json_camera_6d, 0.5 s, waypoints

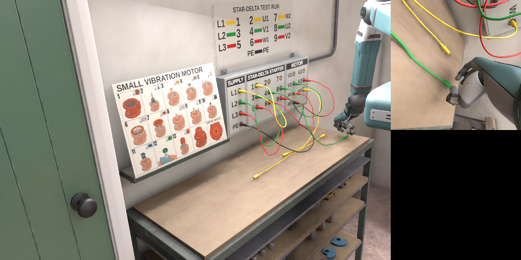R 708 16 1509, 45 78 44, -39 -27 88, 10, tips 18 29 106, 18 65 108, 6 43 74. Camera 1472, -9 -94 -33
{"arm": {"position": [0.708, 0.016, 1.509], "rotation": [-0.806, 0.564, -0.178, -0.386, -0.274, 0.881], "gripper": 0.010, "thumb": [0.018, 0.029, 0.106], "index": [0.018, 0.065, 0.108], "middle": [0.006, 0.043, 0.074]}}

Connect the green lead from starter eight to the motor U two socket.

{"arm": {"position": [0.710, 0.040, 1.520], "rotation": [-0.806, 0.565, -0.176, -0.384, -0.274, 0.882], "gripper": 0.010, "thumb": [0.018, 0.029, 0.107], "index": [0.017, 0.066, 0.108], "middle": [0.007, 0.043, 0.074]}}
